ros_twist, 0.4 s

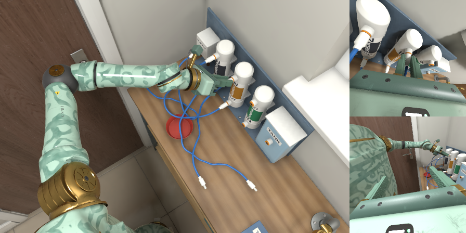R 306 -89 367, -21 98 -7, 98 21 3, 110. L 557 408 234, 83 -16 -53, 9 -91 41, 14. Base. Camera 248 21 1103, 12 37 -92, 90 -43 -6

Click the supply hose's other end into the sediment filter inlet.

right_twist: {linear: {x: 0.000, y: 0.000, z: 0.000}, angular: {x: 0.00, y: 0.00, z: 0.00}}
right_gripper: {position: 0.110}
left_twist: {linear: {x: -0.006, y: -0.001, z: 0.001}, angular: {x: 0.00, y: 0.00, z: 0.00}}
left_gripper: {position: 0.000}
cmd_vel: {linear: {x: -0.001, y: 0.000}, angular: {z: -0.001}}
